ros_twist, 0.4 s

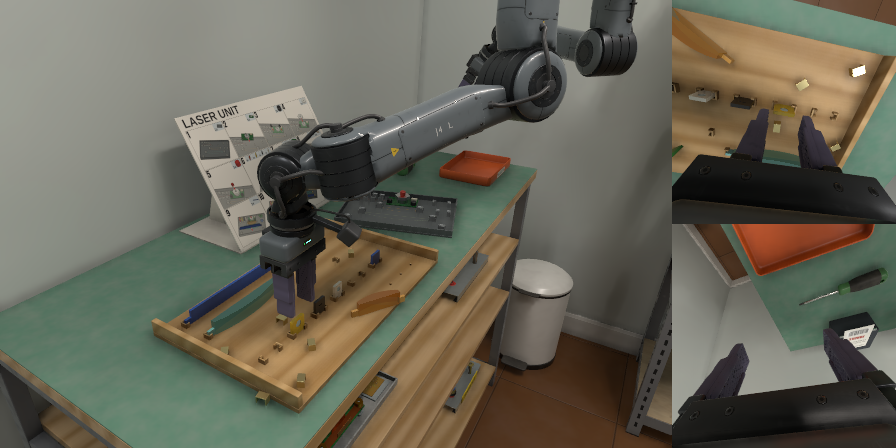R 398 -401 203, 48 -1 -88, 1 100 0, 94. L 189 543 70, 0 0 -100, -12 99 0, 39. Base. Camera -256 975 499, 58 -69 -44, -76 -64 0

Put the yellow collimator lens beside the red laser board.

right_twist: {linear: {x: 0.000, y: 0.000, z: 0.000}, angular: {x: 0.00, y: 0.00, z: 0.00}}
right_gripper: {position: 0.094}
left_twist: {linear: {x: 0.002, y: -0.002, z: -0.044}, angular: {x: 0.00, y: 0.00, z: -0.01}}
left_gripper: {position: 0.039}
cmd_vel: {linear: {x: 0.000, y: 0.000}, angular: {z: 0.000}}
